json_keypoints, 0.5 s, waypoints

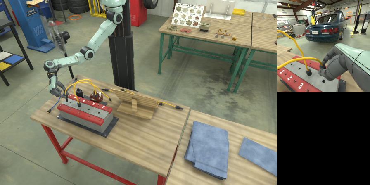R 764 -287 218, 14 67 -73, 98 -17 3, 7, tips 20 38 148, 23 74 150, 8 55 75, -14 52 67. Base. Camera 1749 381 1186, -73 -8 -67, -9 100 -2
{"arm": {"points": [747.0, -366.6, 305.8, 750.3, -284.3, 217.5, 777.4, -288.9, 218.4], "thumb": [19.8, 37.9, 148.0], "index": [22.8, 74.2, 150.1], "middle": [8.5, 54.6, 75.1], "ring": [-13.5, 52.3, 67.3]}, "base": [0.0, 0.0, 0.000]}

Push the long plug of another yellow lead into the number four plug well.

{"arm": {"points": [746.0, -369.2, 292.0, 754.1, -284.3, 206.9, 773.7, -288.6, 206.9], "thumb": [23.9, 54.7, 143.1], "index": [23.0, 57.2, 144.0], "middle": [8.5, 54.6, 74.2], "ring": [-13.5, 52.3, 66.3]}}
